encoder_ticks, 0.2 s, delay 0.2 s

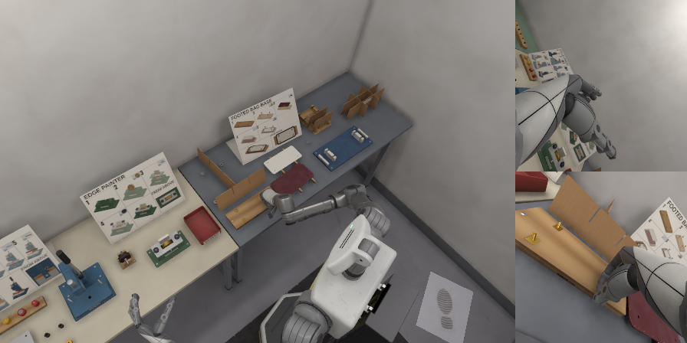R joints 18 45 -51 113 0 -78 75, 560 -274 24, 4 -10 -99, 97 -24 6, 0, tips 19 44 122, 20 57 123, 7 47 73, -11 45 65. L joints -21 56 29 134 64 -18 103, 508 452 488, 57 -81 17, -82 -57 2, 104, tips 9 10 133, 25 -112 135, 7 -113 135, -11 -113 131. Torso joints 806. Base. Camera 96 518 1735, 31 -45 -84, -79 -62 4
2248,2554,1463,3329,2048,1157,2898,0,19,44,122,20,57,123,7,47,73,-11,45,65,1815,2687,2379,3573,2779,1847,3218,104,9,10,133,25,-112,135,7,-113,135,-11,-113,131,806,0,0,2048

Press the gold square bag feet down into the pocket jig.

2244,2560,1466,3331,2047,1163,2898,0,19,46,121,20,55,122,7,47,73,-11,45,65,1815,2687,2379,3573,2778,1847,3218,104,9,10,133,25,-112,135,7,-113,135,-11,-113,131,806,0,0,2048
